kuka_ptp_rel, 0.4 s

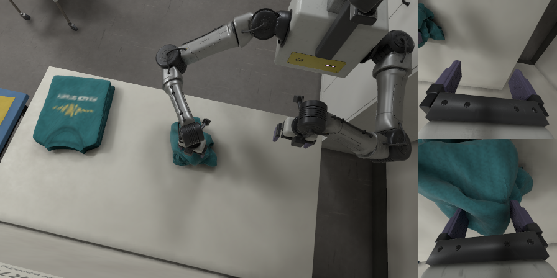R joints 45 62 -49 103 71 -94 43, 483 -403 102, 0 0 -100, 17 98 0, 83. L joints 85 3 -65 95 87 -115 91, 443 -71 329, 0 0 -100, 0 100 0, 94. Torso joints 305. Base. Camera 794 -305 1138, -34 -4 -94, -21 98 3

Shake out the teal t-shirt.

R: PTP_REL {A1 -0.04, A2 -0.01, A3 0.03, A4 -0.05, A5 0.06, A6 0.06, A7 -0.07}
R: GRIP(73.0)
